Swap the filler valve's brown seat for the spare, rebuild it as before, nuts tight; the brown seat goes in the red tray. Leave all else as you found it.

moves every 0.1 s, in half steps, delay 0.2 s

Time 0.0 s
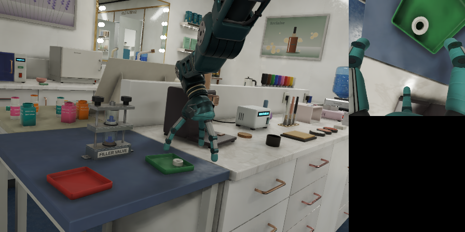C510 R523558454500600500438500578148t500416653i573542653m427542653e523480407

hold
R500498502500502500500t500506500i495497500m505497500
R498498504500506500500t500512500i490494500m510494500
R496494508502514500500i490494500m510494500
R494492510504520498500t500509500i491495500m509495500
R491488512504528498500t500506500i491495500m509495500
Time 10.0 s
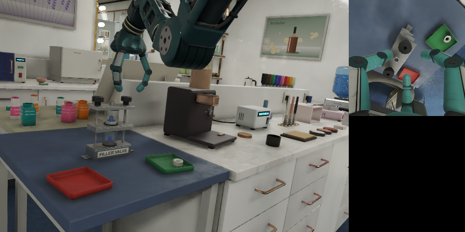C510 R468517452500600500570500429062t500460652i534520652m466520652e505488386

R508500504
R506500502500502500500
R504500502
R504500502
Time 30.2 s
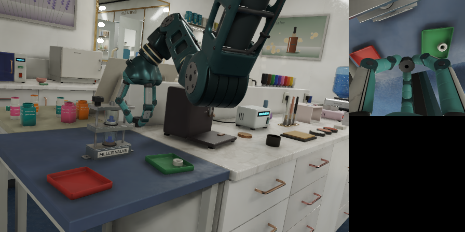C510 R483537427500600501600500495024t500479651i518510651m482510651e518503369

R527580445500490498500
R520566459500492500500
R513552473
R509542484498496500500
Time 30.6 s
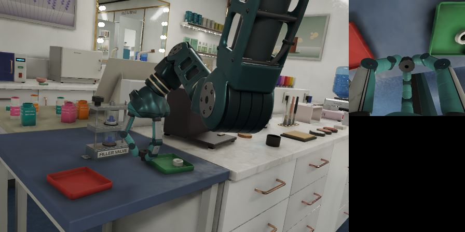C510 R489556412500600500600500506024t500479651i518510651m482510651e524510351

R504532494
R502524498500500500500
R500514500
hold
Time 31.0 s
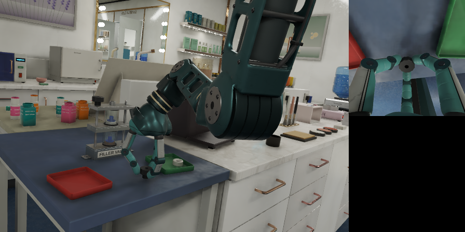C510 R491563410500600500600500507024t500479651i518510651m482510651e525511348

hold
Rt500518491i478486486m522487487
R500502500t500506497i492495496m508495496
Rt500499500i501500500m499500500
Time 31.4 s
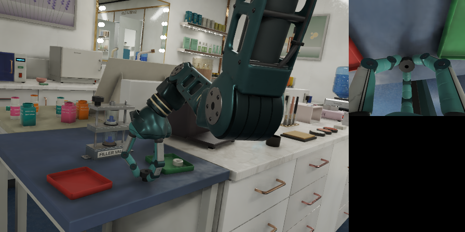C510 R491564410500600500600500507024t500479651i518510651m482510651e525511348

R500502500t500499500
Rt500499500i501501500m499501500
Rt500498500i501501500m498501500
Rt500494500i505503500m495503500
R500498500t500486500i512507500m488507500
R500482500t500488501m489506501
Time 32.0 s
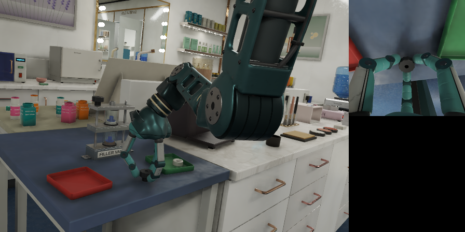C510 R491564410500600500600500507031t500476652i520512652m480512652e525511348

R498462500i508505501
R492448506500504500500
R483442511500510500500
R471434521500518500500
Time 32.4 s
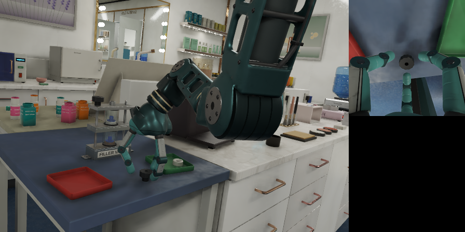C510 R490559410500600500600500507056t500463652i531518652m469518652e525510349

R461426526500524500500
R452416536500530500500
R446412539500534500500
R442410543500536500500
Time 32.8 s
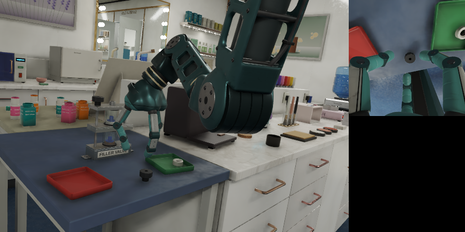C510 R485547414500600500600500495057t500463653i532518653m468518652e522509353

R440414545500536500500
R435420551500538500500
R431430553500538500500
R433442555500536500500
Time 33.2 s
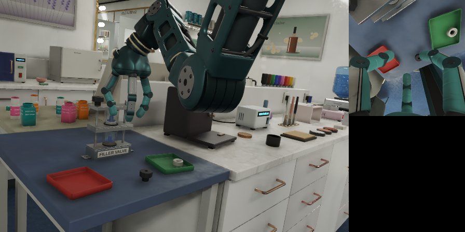C510 R473528423500600500595500470057t500463653i532518653m468518652e514504366

R437456553500532500500
R448468546502528502500
R456480538502522502500
R467502528502516500500
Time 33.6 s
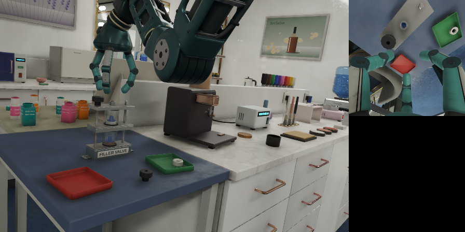C510 R460516434501600499584499446057t500463653i532518653m468518652e502493377

R475518521502512500500
R487516511500508500500
R496506504
hold
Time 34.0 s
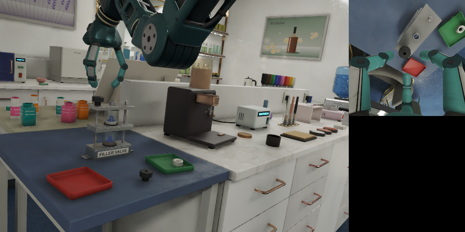C510 R451516441500600500576500435057t500463653i532518653m468518652e497488381

hold
R500514500t500505500i495497500m504498500
R500530500
R500540498t500505500m504498500
